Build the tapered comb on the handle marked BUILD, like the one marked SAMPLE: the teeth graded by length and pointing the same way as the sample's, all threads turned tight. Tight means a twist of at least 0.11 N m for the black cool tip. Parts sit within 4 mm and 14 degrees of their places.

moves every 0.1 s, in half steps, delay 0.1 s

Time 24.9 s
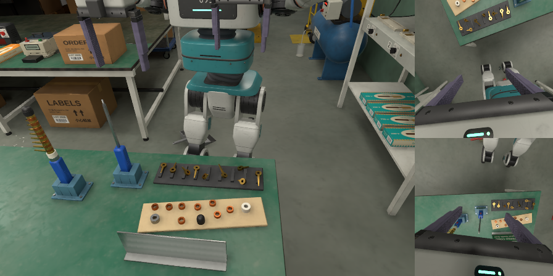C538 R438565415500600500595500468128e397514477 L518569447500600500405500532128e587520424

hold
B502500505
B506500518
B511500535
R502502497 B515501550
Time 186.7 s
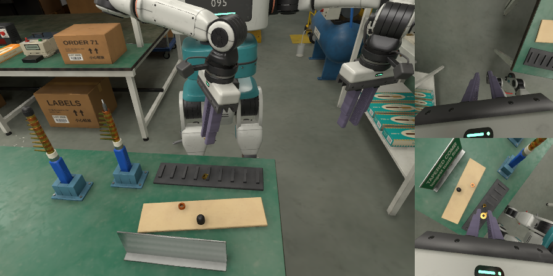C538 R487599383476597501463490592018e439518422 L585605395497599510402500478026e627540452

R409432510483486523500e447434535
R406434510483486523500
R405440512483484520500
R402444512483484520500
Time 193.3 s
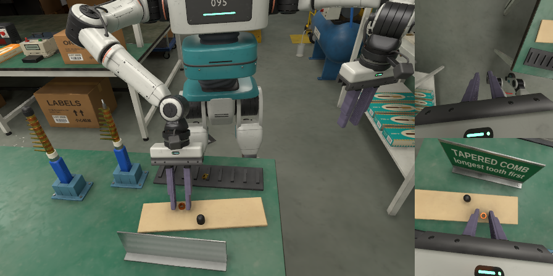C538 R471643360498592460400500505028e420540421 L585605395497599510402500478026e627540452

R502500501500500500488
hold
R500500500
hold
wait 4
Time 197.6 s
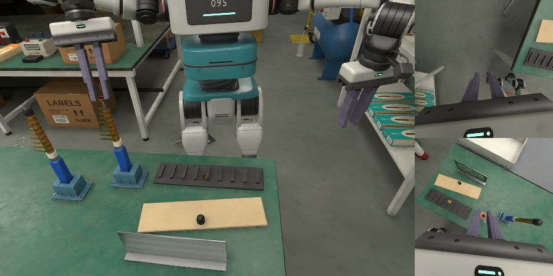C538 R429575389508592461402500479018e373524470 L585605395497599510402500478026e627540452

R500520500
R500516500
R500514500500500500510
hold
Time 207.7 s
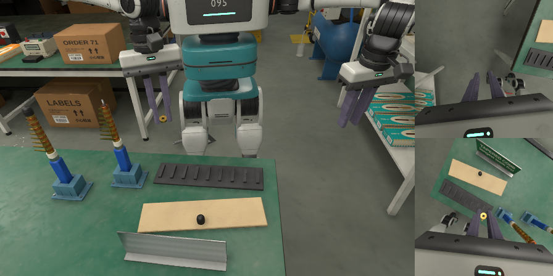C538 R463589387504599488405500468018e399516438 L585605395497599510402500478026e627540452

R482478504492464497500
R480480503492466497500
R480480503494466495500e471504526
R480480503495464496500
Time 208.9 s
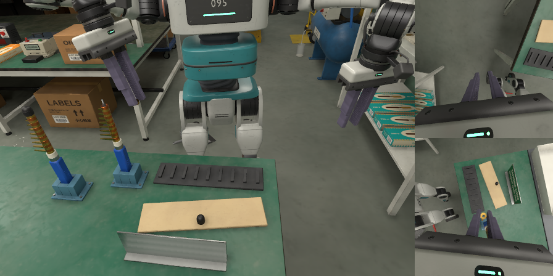C538 R449576390528595488460500409018e381524453 L585605395497599510402500478026e627541452

R475484504496464492500
R471486506499464492500
R465486504499466492500e492504511
R458486504499468494500
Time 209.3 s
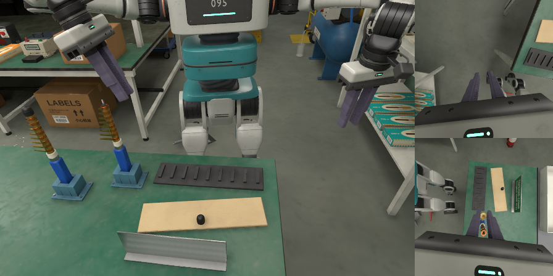C538 R442573390537593495486500401018e378526456 L585605395497599510402500478026e627540452

R451488506499470494500
R454494506501480496500
R460500503
R474502501
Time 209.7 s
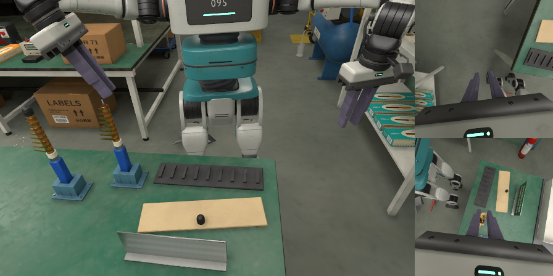C538 R432571391540592501500500400018e377528458 L585605395497599510402500478026e627540452

R484502501499500502500
R490502500
hold
hold
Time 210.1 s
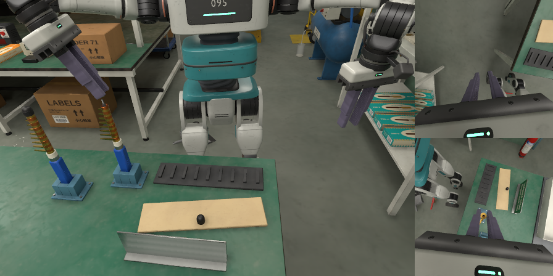C538 R430571391540592500500500400018e376529459 L585605395497599510402500478026e627540452

hold
R501508498
R501516498
R500520500
R500520500
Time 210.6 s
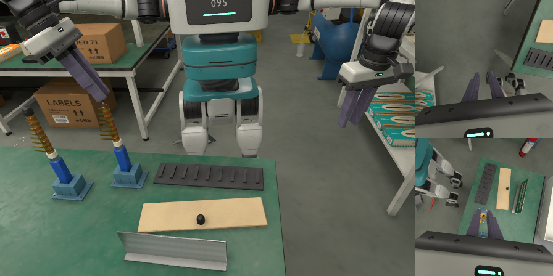C538 R430574391539592500501500400018e376530459 L585605395497599510402500478026e627540452

R500518500
R500516500501502498512
hold
R500502500500500500500
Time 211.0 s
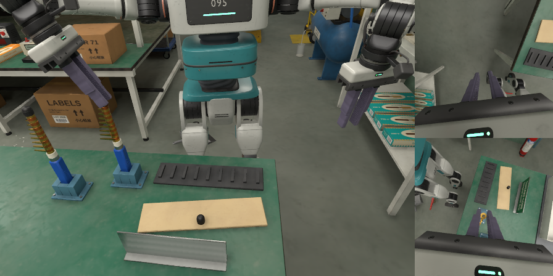C538 R430577391540592500500500400018e375531459 L585605395497599510402500478026e627540452

hold
R498498499
R488492499
R474484498
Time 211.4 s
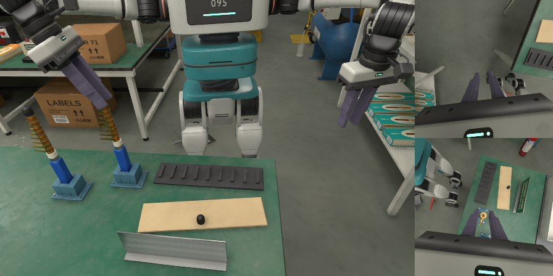C538 R429577391540592500500500400030e375531459 L585605395497599510402500478026e627540452

R455474487
R448472469500504500500
R480488443500514500500
R519508423500524500500e531484454
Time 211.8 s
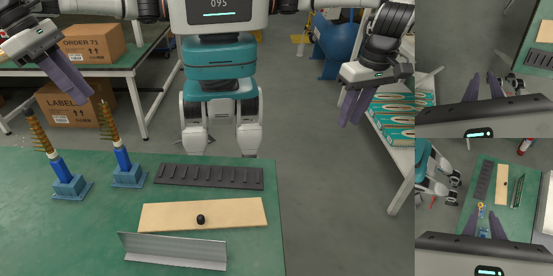C538 R421572384540591498495500400030e378529456 L585605395497599510402500478026e627540452

R544522426499530502500
R552528442499534502500
R557534455499538502500
R559536459500538500500
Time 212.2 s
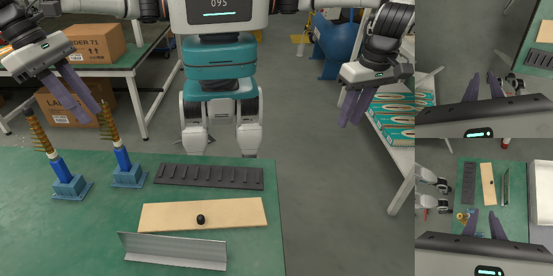C538 R432578371538592489470500405030e383528449 L585605395497599510402500478026e627540452

R562538466498536499500
R562540469498536499500
R562540473498536499500
R561542478498536499500e523490479
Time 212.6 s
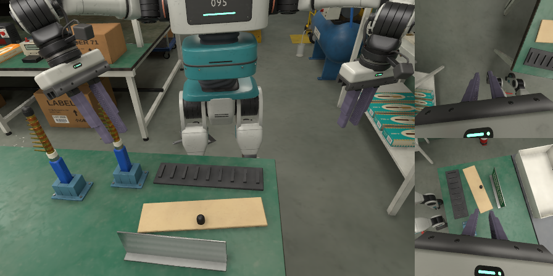C538 R446587364533592479445500416030e387529444 L585605395497599510402500478026e627540452

R561544480500536500500e527490477
R560544482500536500500
R559548486500536500500
R557550487498538499500
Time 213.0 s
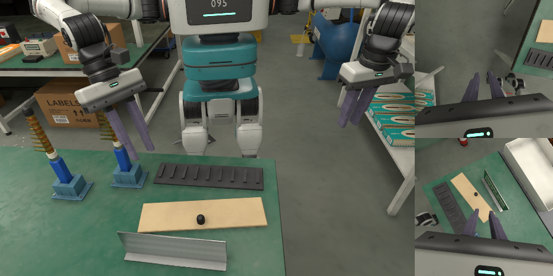C538 R459597360526592471425500434030e394527437 L585605395497599510402500478026e627541452

R557550490498538499500
R556552491500536500500
R553554492500536500500
R551558491500536500500
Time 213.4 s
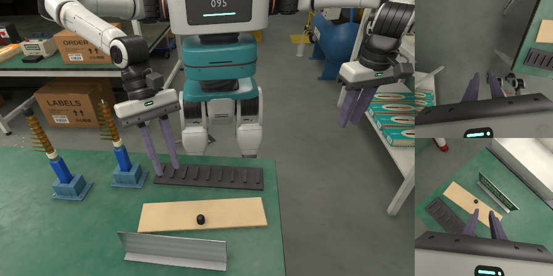C538 R471609358517592464409500458030e405527429 L585605395497599510402500478026e627541452

R551564491498534499500
R550572492498532499500
R540570489500520500500e560528472
R527558487500508500500
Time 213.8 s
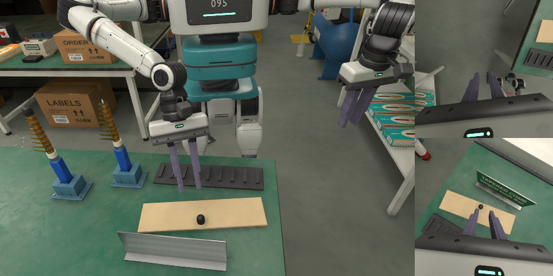C538 R482624356509592461402500478030e420533422 L585605395497599510402500478026e627540452

R513536489
R505518494
hold
hold
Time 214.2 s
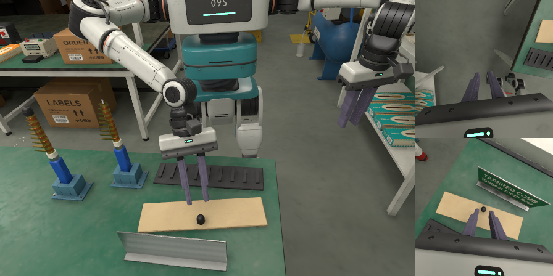C538 R484629354508592461402500479030e423536421 L585605395497599510402500478026e627540452

hold
hold
R502508494
R503518485
R505532476
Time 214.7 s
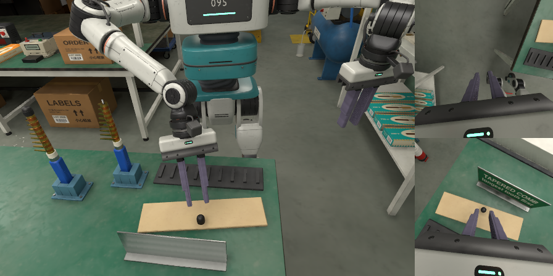C538 R484631352508592461402500479030e424538420 L585605395497599510402500478026e627540452

R507542473
R504542481
R501538491
R501530496
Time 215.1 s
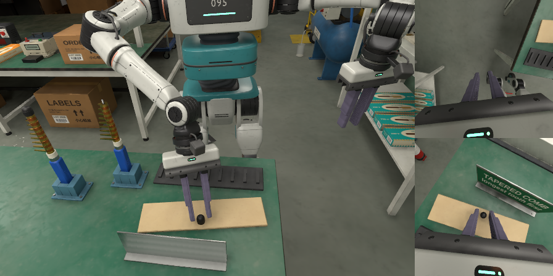C538 R485640348508592461402500479030e429545419 L585605395497599510402500478026e627540452

R501522498
R500510500
hold
hold
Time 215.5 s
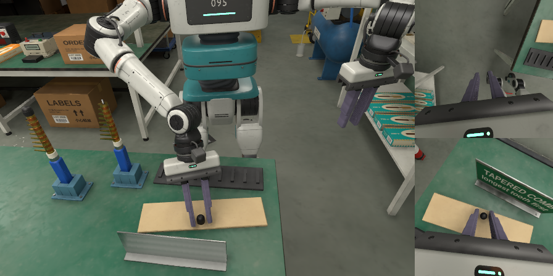C538 R485643348508592461402500479030e429547419 L585605395497599510402500478026e627540452

R500500500500502500488
hold
hold
hold
R500498500
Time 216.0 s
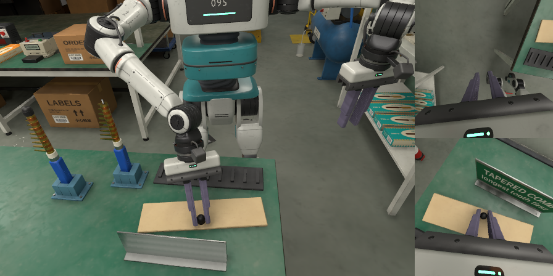C538 R485643348508592461402500480020e430547419 L585605395497599510402500478026e627540452

R500484500
R497464500
R489436502
R480416503
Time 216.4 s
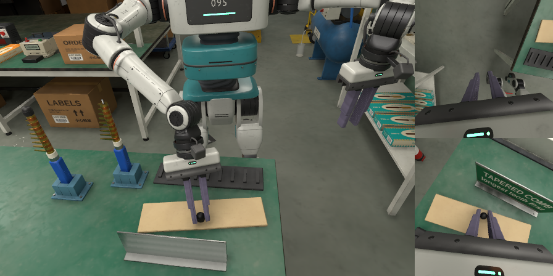C538 R485637348508592461402500480020e427542419 L585605395497599510402500478026e627540452

R468406506e458438517
R459406512
R451408519
R445414524
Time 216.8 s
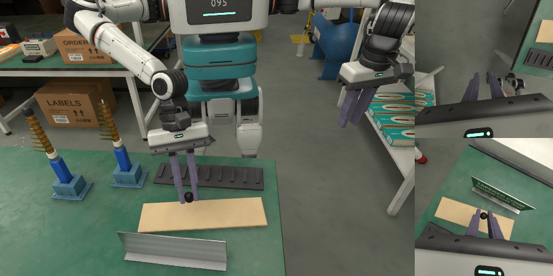C538 R477617350508592461402500480020e416529424 L585605395497599510402500478026e627540452

R443418528
R441422534
R439424540
R438428544e440466555
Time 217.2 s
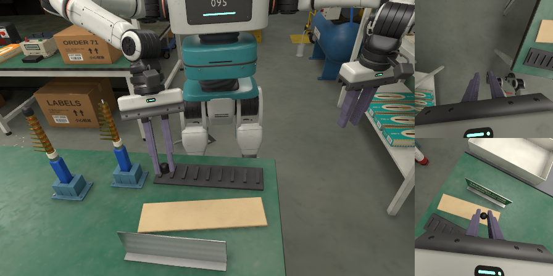C538 R464598357508592461402500480020e401521434 L585605395497599510402500478026e627540452

R437432548
R438436554
R438440558
R438444561
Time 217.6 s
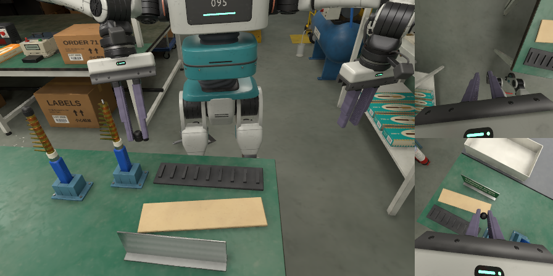C538 R451583368508591461402500479020e388517448 L585605395497599510402500478026e627540452

R439450567
R438456571
R442468566
R448480558
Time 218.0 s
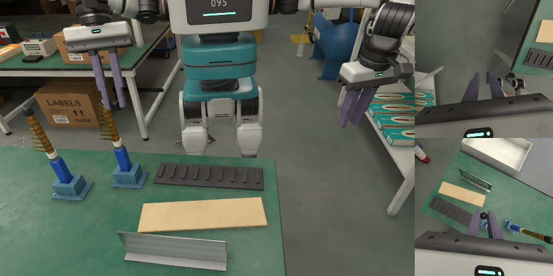C538 R437572383508591460402500479020e376520463 L585605395497599510402500478026e627540452

R458492544
R470500530
R481504519
R487504511
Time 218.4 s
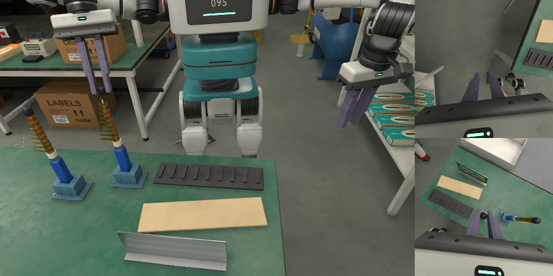C538 R429571392508592461402500479020e372525471 L585605395497599510402500478026e627540452

hold
R497500500
hold
hold
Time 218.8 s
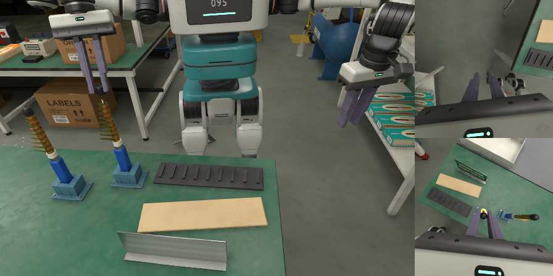C538 R428571393508592461402500480020e371526472 L585605395497599510402500478026e627540452

R501502496
R503502490e502492497
R502502487e506486495
R503502485e505490494
R503506490
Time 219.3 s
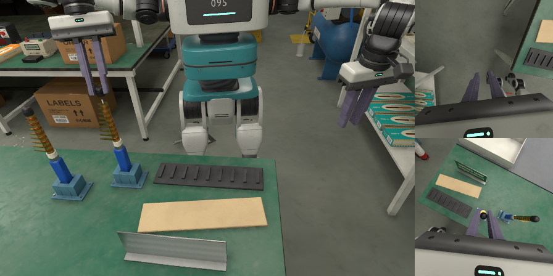C538 R428572391508592461402500480020e372524471 L585605395497599510402500478026e627541452

R502510494
R501514496
R501516498500500500510
R500510500
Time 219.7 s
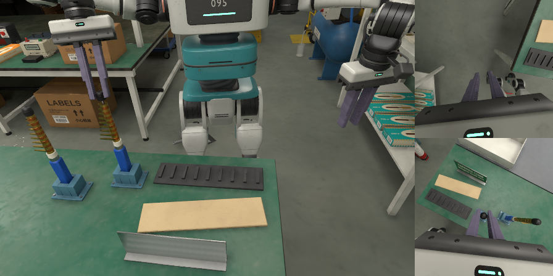C538 R429574389508592461402500480020e373524470 L585605395497599510402500478026e627540452

hold
hold
hold
hold
